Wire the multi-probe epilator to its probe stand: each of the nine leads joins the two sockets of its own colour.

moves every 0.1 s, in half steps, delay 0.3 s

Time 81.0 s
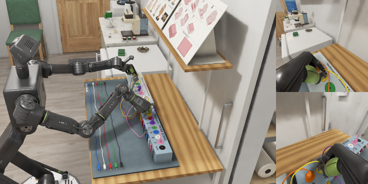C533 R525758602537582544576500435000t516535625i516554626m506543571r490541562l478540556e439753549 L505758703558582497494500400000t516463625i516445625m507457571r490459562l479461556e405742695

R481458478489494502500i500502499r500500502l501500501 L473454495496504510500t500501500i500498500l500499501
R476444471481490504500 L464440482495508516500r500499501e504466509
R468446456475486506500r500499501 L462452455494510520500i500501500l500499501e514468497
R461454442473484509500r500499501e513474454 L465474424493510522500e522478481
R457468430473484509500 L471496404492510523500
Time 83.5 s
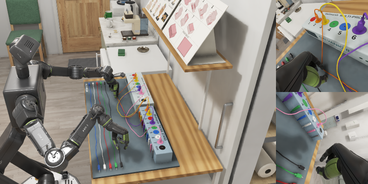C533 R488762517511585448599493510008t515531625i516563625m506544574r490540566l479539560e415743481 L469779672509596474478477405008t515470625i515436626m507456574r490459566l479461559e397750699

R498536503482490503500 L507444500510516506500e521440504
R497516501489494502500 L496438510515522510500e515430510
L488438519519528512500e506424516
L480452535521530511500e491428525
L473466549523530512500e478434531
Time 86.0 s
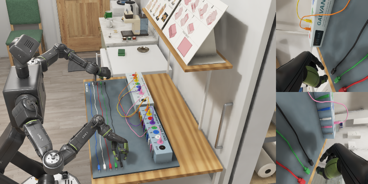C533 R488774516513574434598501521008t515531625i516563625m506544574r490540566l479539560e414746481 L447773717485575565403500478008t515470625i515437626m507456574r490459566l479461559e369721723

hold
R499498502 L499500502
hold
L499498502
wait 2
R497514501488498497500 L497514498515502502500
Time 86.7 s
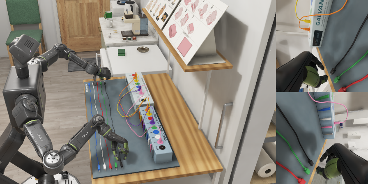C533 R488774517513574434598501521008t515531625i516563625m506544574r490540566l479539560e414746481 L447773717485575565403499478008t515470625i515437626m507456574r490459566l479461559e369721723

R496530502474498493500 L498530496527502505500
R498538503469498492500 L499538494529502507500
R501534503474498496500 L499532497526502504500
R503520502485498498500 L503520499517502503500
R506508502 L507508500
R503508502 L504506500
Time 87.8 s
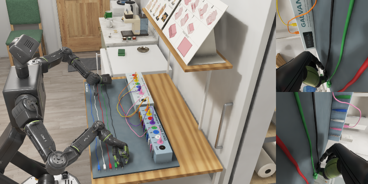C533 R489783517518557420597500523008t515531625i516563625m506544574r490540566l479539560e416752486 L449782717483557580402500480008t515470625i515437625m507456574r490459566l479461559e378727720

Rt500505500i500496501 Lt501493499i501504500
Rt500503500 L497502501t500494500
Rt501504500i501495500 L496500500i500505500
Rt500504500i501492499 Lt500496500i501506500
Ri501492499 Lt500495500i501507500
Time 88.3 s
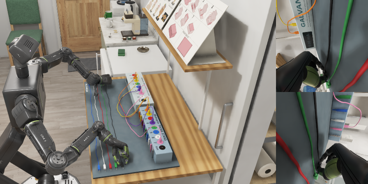C533 R489783517519557420597500523006t515532624i515563626m506544574r490540566l479539560e416752486 L449782718483557580402500479006t515469624i515438625m507456574r490459566l479461559e378727719

Rt500503499i501492498 Lt501494498i501508497
R495500497500502500500t502514495i503483493m500500497r500500498l500500498 L494498501t502484494i503518493m500500497r500500498l500500498
R495490497503504499500t503524489i505473487r500500497 L494484501497498498500t503475489i505527487r500500497
R497478498510504499500t504527488i506471486m500500497r500500497l501500497 L497462501492496495500t504473488i506529486m500500497r500500497l501500497
R499458497519508496500t503523490i504476489m500500497r500500497 L500432500486492489500t502481492i504521491m500500497r500500497
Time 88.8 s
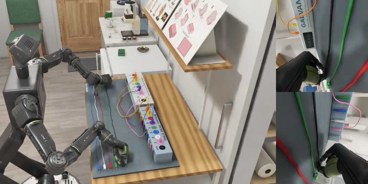C533 R490783517519557420597500523001t515536625i515560627m506544574r490540566l479539560e416752486 L449782717483557580402500480000t515464625i515440627m507456574r490459566l479461559e378727720

R499444497526512493500t502515495i503484494m500500497r500500497l501500498 L502412497480488483500t501489496i502514495m500500497r500500497l501499498e482466510
R499436497529514492500t502511496i502487495m500500497r500500497l500500498 L518412478474486481500m500500497r500500497l500500498e508464498
R502436497531514491500m500500497r500500497l500500498 L538424455474484481500t503489496m500500497r500500497l500500498
R512438496533516493500m500500497l500500498 L552434441474484481500t504487496i501513495m500500497l500500498
R523442498533516493500i501488496m500500497r500501498l500501498 L556442434475486479500m500500497r500499497l500499498
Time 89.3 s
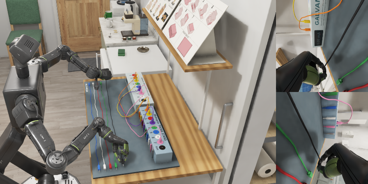C533 R489776517516567427599495516000t515537624i518557626m506544569r490540561l479539556e416750485 L449770717484567573404506474000t514462624i520442626m507456569r490460561l479460556e374722721

R531446500533514493500 L557448432473486478500
R532448501531514491500t502513496m500500497r500501498l500501498 L556454434473486478500m500499498l500499498
R535448501531516491500 L554456433475486479500e559488459
R538450500531516491500 L556460431475484479500m500499498r499499499l500499499e556484457
R539454501532514490500t502512496i502487495m500501499r499502499l500501499e525490521 L557464429473486478500
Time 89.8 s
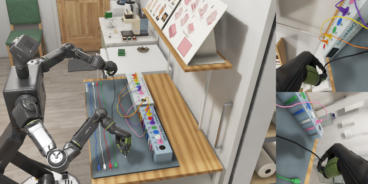C533 R494761518512585449599485499000t515536624i516558626m506544565r490541558l479540553e419747486 L463753701490585552410515458000t515464624i516442626m507456565r490459557l479460552e387717715

R540460504531514491500e526490523 L555470428472486480500t502485495i502514495r500498499
R543456503532516490500e526488526 L556468427473486478500t502487495i502513495
R546466506531514491500 L555480424473486478500t502485495i502514495
R550470503531514491500 L555484424473486478500t502487496i502513496
R552476504532516490500 L554486423473486478500t503486495i503514495
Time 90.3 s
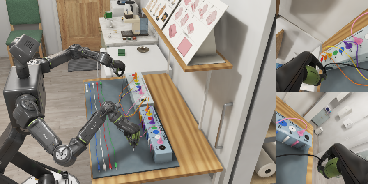C533 R505749519514596474596481480000t515536624i516558626m506545562r490542556l478542551e425744491 L479744681502596528421519442000t515464624i516442626m507455563r490458556l478458551e402714703

R552484504532516490500 L555490424473484478500t503483494i503517493
R552492504531514491500t502515495i503485495 L556494427475484479500t502486495i502515494
R553498505531514491500t502518493i503482493 L561496430475486479500t502483494i502517493
R552508507531516491500t502515495i502485494 L567496438473486478500t503480492i504520492
R551516506532516490500t503518494i503482493 L576504465473486478500t503478491i504522490e524504440
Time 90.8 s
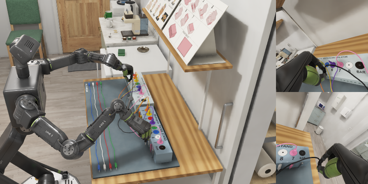C533 R521742521520598505590484459001t515536624i516558626m506545562r490543556l478542551e433742501 L498740657520598503435516426000t515463624i516442626m507455563r490457556l478458551e416716684

R543524506532516490500t503520492i504479491 L579514491473486478500t504475489i504525488
R528532504531516491500t503518493i503482493 L555534506473486478500t505474488i502528486
R515534502530514490500t503516494i503484494 L524554511473486478500
R508528503527512491500t502512496i502488496 L504552509477488481500t506473488i505527487
R503518502520510494500 L495536504484490485500t503480492i504521491
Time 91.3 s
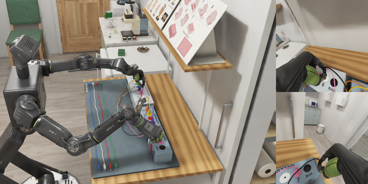C533 R535746523528592528583492444000t515536624i516557626m506545562r490543556l478542551e436743507 L517741645537592486447508416000t514462624i518442626m507455562r490457556l478458551e422718671

R500510500511506498500 L493518503491494492500t501488496i502513495
Ri502487495 L496506502
hold
Lt502487496
hold
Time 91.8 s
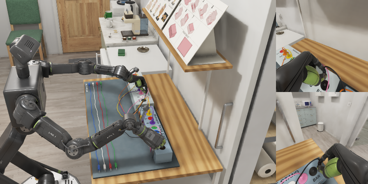C533 R538753524537582544576501435000t515536624i516558626m506545562r490543556l478542551e434749508 L521752646552582475456500410000t514463624i516442625m507455562r490457556l478458551e420728674

hold
R495494504
R495494504 L495498504
hold
hold
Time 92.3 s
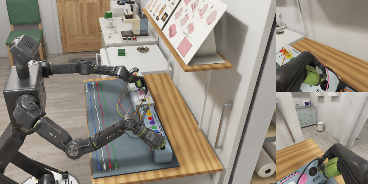C533 R538753524537582544576500435000t515536624i516558626m506545562r490543556l478542551e434749508 L521752646551582475456500410000t514464624i516442625m507455562r490457556l478458551e420728674

hold
R502506515 L489508491
R505516529 L483518482
R506518532 L484518480
R506514525 L486512484
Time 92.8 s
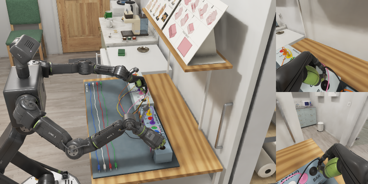C533 R538753524537582544576500435000t515536624i516558626m506545562r490543556l478542551e434749508 L521752646551582475456500410000t514464624i516442625m507455562r490457556l478458551e420728675

R502510515 L490510489
R497508508 L493510496
R497508505 L494510498
R498510503 L496510502
R499512502 L498512503e500498500
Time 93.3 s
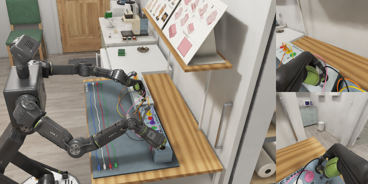C533 R540757530537582544576500435000t515536624i516558626m506545562r490543556l478542551e435751512 L518757642551582475456500410000t514464624i516442625m507455562r490457556l478458551e419731674

R497512501 L498512503e501500498
L496508502
Rt502515495i503484495 Lt502484494i503516494
Rt502517493i503482493 Lt502481493i503519493
Rt502520492i503479491 L500506500t502478492i504522491
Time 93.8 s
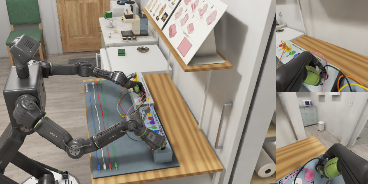C533 R540760530537582544576500435000t516536624i516558626m506545562r490543556l478542551e434753512 L517760642552582475456500410000t515464624i516442625m507455562r490457556l478458551e419732675

R498504503t502522490i503476489 Lt503476490i505524489
Rt503525489i505474488 Lt503473488i505527487
Rt503526488i505473487 Lt503472488i505528487
hold
R498512503 L497514501
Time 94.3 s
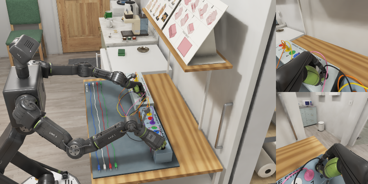C533 R540761530537582544576500435000t516537624i516558626m506545562r490543556l478542551e434753512 L517760642552582475456500410000t515463624i516442625m507455562r490457556l478458551e419733675

R497526505 L497528501
R497528505 L498530503499500502500
hold
hold
hold
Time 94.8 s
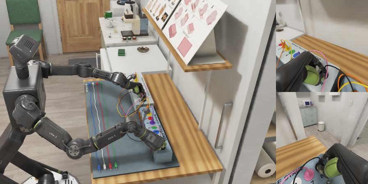C533 R540762530538582544576499435000t516537623i516558626m506545562r490543556l478542551e434754512 L517761641552581475456501410000t515463624i517442626m507455562r490457556l478458551e419734675

L500522500
hold
hold
R498508503t501514495i503484494 L499510502t502474489i503527487m500500501
R498502503t500501500i500498500 L499502502t501485494i502516493m500500502r500502504l500500502
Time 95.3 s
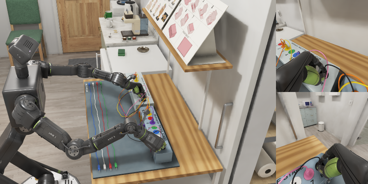C533 R540763530538581544576499435000t517538623i516558626m506545562r490543556l478542551e433754512 L517762642552581474456500410000t516463624i517442626m507455562r490457556l478458551e419734675

Rt500498500i500502500 L500502500t499498499i499503498m500501508r500504506l501503505
R496500502t500498500i499502500 L498500499t499504500i498497500m499500508r500502508l501502507
R496488502 L497490501t499504500i498497500r500501506
R497472505 L497478501i498497500m500500502r500499503l500500504
R497464505e508480498 L497468501i499499500m500500502r500500502l500500502
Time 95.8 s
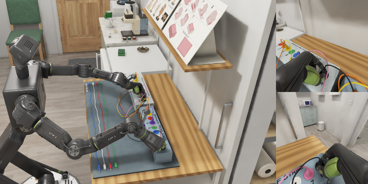C533 R540763531537582544576500435002t517536624i516560626m506545562r490543556l478542551e434754512 L518761642551582474456500410000t516464624i518442625m507456566r490459559l478459553e419734674

R495466504 L496468500
Ri500500499 L496480502m500500502
R497492501m500499503r500499502l500499502
Rt499499501m500499504r500499504l500499503 Lm500501501
Rm500499508r500497505l501497504 Lm500501501
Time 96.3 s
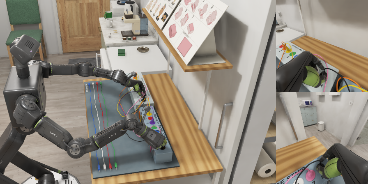C533 R540758531537582544576500435003t517535624i515561626m506545562r490543556l478542551e435751511 L518757641551582474456500410006t515468624i515439626m506455572r490460566l479461560e419731674

Rt499499500m500500505r500499506l501499505 L497498501
R496496502t499499500m500500504r500500504
Rm500500502r500501503l500500503
Rm500500502r500500502 L497496501
Rm500500502r500500502l500500502
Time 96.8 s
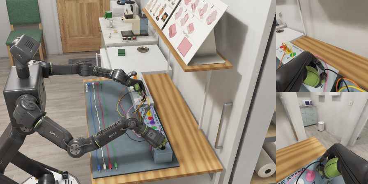C533 R540757531537582544576500435004t516534624i515561625m507544570r490540561l478539555e435751511 L518756642551582474456500410005t515468624i515439626m506456574r490460566l479461560e420731674

Rm500500502l501500501 L497498501
Rr500500501
Rm500500502
Rt500505500i501496500 Lt501496500i501506500
hold
Rt500505500i500496500 Lt500496500i501506500
Rt500505500i500496500 Lt500496500i501506499
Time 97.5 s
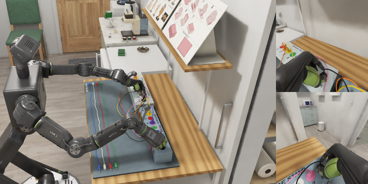C533 R540757531537582544576500435004t515533624i515561625m507544574r490541566l479539559e435751511 L518756641551582474456500410005t515468624i515439626m506456574r490460566l479461560e420731674

Rt500504500i500496500 Lt500496500i500501499
Rt500505500i500501500 Lt500499500i500502499
Rt500505498i501494498m500500499r500500499 Lt500496498i501506498m500500499r500500499l500500499
Rt500506498i501493498m500500497r500500497l500500498 Lt500496498i501508498m500500497r500500497l500500497
R499506502 L497506501
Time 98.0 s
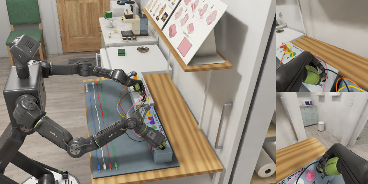C533 R540757531537582544576500435000t515540625i516557626m507544575r490541566l479539559e435751511 L518756641551582474456500410000t515463625i516444626m506456574r490460566l479461560e420731674

R496518502m500500497r500500497l500500497 L497518501m500500497r500500497l501500497
R496520502m500500497l500501498 L498528499m500500497r500500497l501499498
R499512502m500500497r500501498 L503536499m500500497r500499498l500499498
R501506503 L504538500m500500497r500499498
Ri501493498l501500499 L500536504
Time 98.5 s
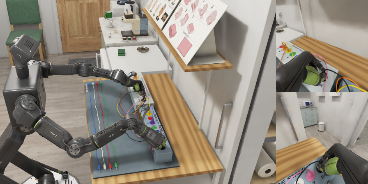C533 R540758531538581544576499435000t516540625i516556626m507544570r490541562l478539556e434752511 L518757641552581474456500410000t516464624i516447625m506456570r490460562l479460556e419732674

Rm500500499r500500499 L494536506
L488536504e495510508
L490528501e498504503
L499508494e503498492
L500502493e504496490
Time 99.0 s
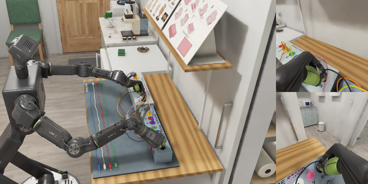C533 R540758531537582544576500435000t516540625i516556626m507544568r490541561l479540555e435751512 L518758642553581474456500410000t517465624i517448625m506456567r491459560l478460555e419733674

L499502494
hold
hold
Rt499504498i501494498 Lt500496499i501504499
R496504502t499499499i500499499m500500502r500500502l500500502 L498502496t500499500i500499500m500500502r500500502l500500502
R496502502t499493500i499505500m499500505r500501503l500500503 L497500498t499504500i499493500l500501504
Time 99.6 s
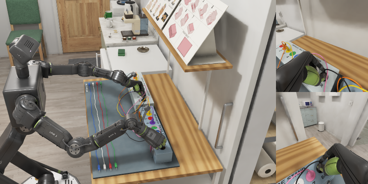C533 R540758531537582544576500435000t516540625i516556626m507544568r490541560l479540555e435751512 L518758642552582475456500410000t516464624i516447625m506456567r491459560l478460555e419732674

R497500501t499491500i499507500m499500505r500500503l500500503 L497498498t500505500i499491499m500500506
R494492498497498501500t499492500i499506500m500499503 L491488504502502501500t500505500i499492499r499500502l501501503
R490480494493496500500t500496500m500500502r500500502l500500502 L482474510505504503500t500503500i499495500
R481462488486492503500i500501500r500500502 L467452519512508507500m500500501r500500502
R477450483478488505500r500499501l500499501 L455438526518512513500i500500501r500500502
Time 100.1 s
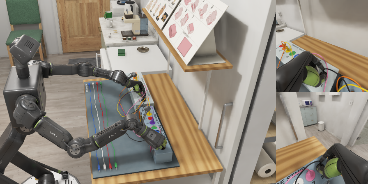C533 R540759531536582544576500435004t515533624i515561626m506544573r490542564l479540558e435751512 L518758641551582474456500410004t515467624i516440625m506456572r490459562l478461558e419731674

R468444480472484506500r500499501 L439442540523514517500r500500502
R456450479471482508500 L426458553523516519500i500501500e471466560
R444460481470482507500 L420474563523518519500
R436474485470482507500 L418486566525518521500
R431484489469482509500 L415494567525518521500
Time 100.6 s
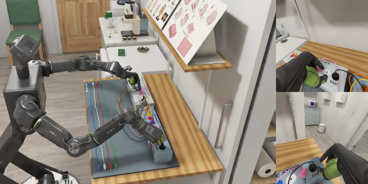C533 R535748526529590531583493444008t515530624i515563626m506544574r490541566l478539559e435746508 L506746648540590483447507416008t515469624i515437626m506456574r490459565l479461560e417725682

R428492490469482509500 L417498568525518521500
R429496493469482509500 L418502569525518521500
R429500493470482510500 L420504570525518521500e446488556
R429504493470482510500 L422506571525516521500e441486552
R429510493470482510500e467494458 L425508573525516521500e438490549
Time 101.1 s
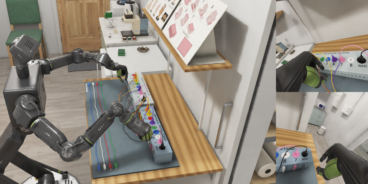C533 R517744521519598508591485462008t515530624i515563626m506544574r490540566l478539559e430745498 L483743667521598500432515428008t515469624i515437625m506456574r490459566l479461560e405720700

R429514493469482509500 L430512574525518521500e436494545
R430518494470482507500 L431514575525518521500
R432526495470482507500 L432518578526518519500
R437532495470484510500 L435524580526516519500
R444542495470484510500 L438528579525516521500
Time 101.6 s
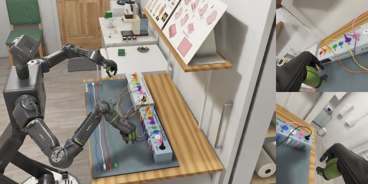C533 R496747518513597479598484485008t515530624i515563626m506544574r490540566l478539559e419744485 L461746689503597523417515446008t515469624i515437625m506456574r490459566l479461560e384718717

R453552496470482510500 L441534579525518521500
R468560499469482509500 L446548570523518519500
R480566502469482509500 L454562558524516518500
R491564504471482508500 L470572536526516519500
R498554503471484508500 L488572511524518518500e504512498
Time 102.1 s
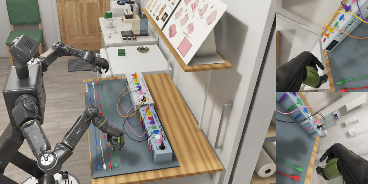C533 R482760515511588454599490505008t515530624i515563626m506544574r490540566l478539559e410744477 L444756711491589546407510464008t515469624i515437625m506456574r490459566l479461560e364720725

R499542502475486506500 L498560499521516516500
R499530502481488504500 L499542497516510512500
R497514501489494502500 L498520496508506505500
L497504498
L496498500500500500500
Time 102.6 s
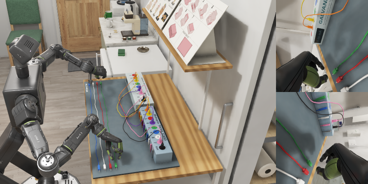C533 R481773516514575436598500521008t515530624i515563626m506544574r490540566l478539559e409747478 L440772716486575564402500478008t515469624i515437625m506456574r490459566l479461560e362724725

hold
hold
hold
R499498497 L501498498
R500500496
hold
